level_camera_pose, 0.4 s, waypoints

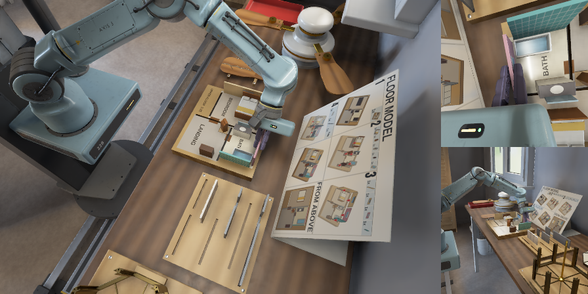R 110 616 366, -22 81 -55, -93 0 37, 8. Base. Camera 688, 0 87 50, 100 0 0
R528654341478581445407500537008 B500500500

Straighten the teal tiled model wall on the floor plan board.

R526639341481581444405500533009
